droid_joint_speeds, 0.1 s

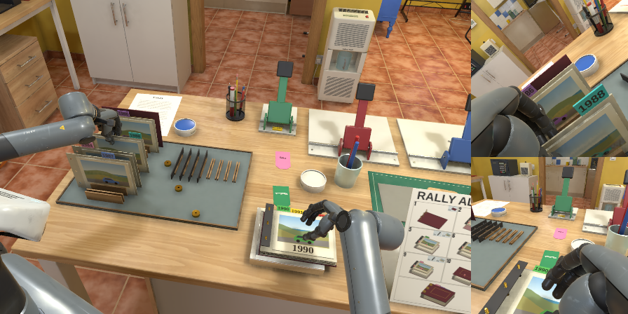R joints 34 61 -21 99 95 -64 17, 613 -215 135, -21 53 -82, 93 36 -1, 37, tips 17 20 123, 26 73 124, 6 73 125, -13 40 67. L joints 32 91 -36 108 58 -59 58, 611 453 152, 6 3 -100, -93 -36 -7, 12, tips 17 -33 123, 25 -61 124, 6 -61 124, -13 -40 67. Torso joints 555. Base. Camera 12 -329 870, 66 37 -65, 50 -86 3

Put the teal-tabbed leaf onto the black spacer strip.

[0.00, 0.00, 0.00, 0.00, 0.00, 0.00, 0.00, 0.62, 0.000, 0.000, 0.000, 0.000, 0.000, 0.000, 0.000, 0.000, 0.000, 0.000, 0.000, 0.000, 0.00, 0.00, 0.00, 0.00, 0.00, 0.00, 0.00, 0.96, 0.000, -0.012, 0.000, 0.000, 0.017, 0.000, 0.000, 0.012, 0.000, 0.000, 0.000, 0.000, 0.000, 0.000, 0.000, 0.00]
